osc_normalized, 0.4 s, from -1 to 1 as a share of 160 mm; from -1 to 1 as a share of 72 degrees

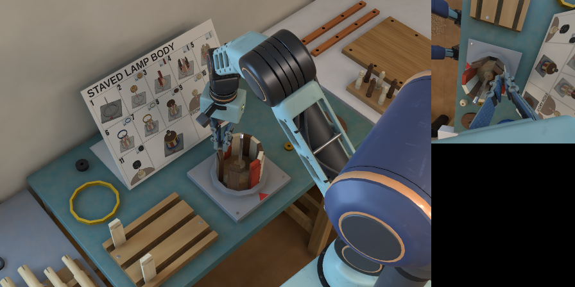R 497 -38 939, 0 0 -100, 84 55 0, 9. Base. Camera -162 518 2028, 48 -39 -78, -62 -78 1

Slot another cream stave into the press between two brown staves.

[0.000, 0.000, -0.002, 0.000, 0.000, 0.000, 0.65, 0.000, 0.000, 0.000]
